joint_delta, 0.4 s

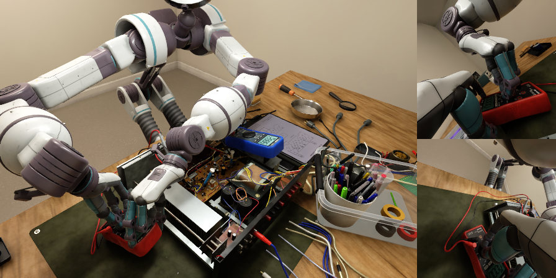R joints 66 80 -17 84 111 -104 -134, 611 -650 83, 41 6 -91, -61 76 -22, 0, tips 20 49 153, 30 65 153, 6 70 154. L joints 120 -22 -93 61 54 -26 22, 685 -625 81, 30 -40 -87, -15 88 -46, 49, tips 20 -10 153, 22 -104 154, 9 -54 90. Torso joints 273. Camera 1039 -831 667, -52 61 -60, 74 67 5

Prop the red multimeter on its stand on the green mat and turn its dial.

R362586523498680691651501t504505499i500499501m500499500 L501497499495507498497497t501497500i500501500m500500501
